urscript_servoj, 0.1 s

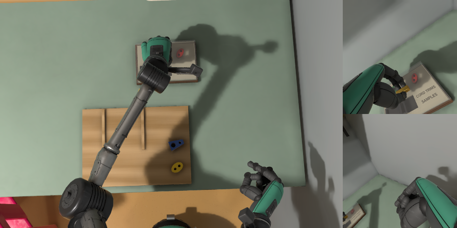R joints 46 -1 -79 96 -3 -60 120, 391 285 201, 9 80 -59, 99 -12 0, 0, tips 21 44 80, 17 48 124, 6 44 74, -10 40 66, -22 39 60. L joints -4 39 28 81 19 -60 39, 386 661 52, 8 -3 -100, -49 -87 -2, 7, tips 16 -36 124, 24 -58 125, 7 -58 125, -10 -43 56, -22 -42 51. Torso joints 340. Base. Camera 177 302 1352, 10 16 -98, 85 -53 0
servoj([0.7957, -0.0101, -1.3715, 1.6724, -0.0572, -1.0507, 2.0942]) # right
rq_move(255) # right
set_thumb([0.021, 0.044, 0.080]) # right
set_index([0.017, 0.048, 0.124]) # right
set_middle([0.006, 0.044, 0.074]) # right
set_ring([-0.010, 0.040, 0.066]) # right
set_little([-0.022, 0.039, 0.060]) # right
servoj([-0.0735, 0.6752, 0.4963, 1.4153, 0.3251, -1.0534, 0.6725]) # left
rq_move(237) # left
set_thumb([0.016, -0.036, 0.124]) # left
set_index([0.024, -0.058, 0.125]) # left
set_middle([0.007, -0.058, 0.125]) # left
set_ring([-0.010, -0.043, 0.056]) # left
set_little([-0.022, -0.042, 0.051]) # left
set_torso([0.340])
set_base([0.000, 0.000, 0.0000])

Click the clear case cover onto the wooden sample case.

servoj([0.7965, -0.0127, -1.3714, 1.6689, -0.0562, -1.0503, 2.0935]) # right
set_index([0.017, 0.049, 0.124]) # right
set_little([-0.022, 0.039, 0.061]) # right
servoj([-0.0698, 0.6722, 0.4900, 1.4029, 0.3222, -1.0453, 0.6720]) # left
rq_move(255) # left
set_thumb([0.017, -0.054, 0.117]) # left
set_index([0.022, -0.050, 0.122]) # left
set_middle([0.006, -0.049, 0.120]) # left
set_little([-0.021, -0.041, 0.051]) # left
set_base([0.000, 0.000, -0.0001])
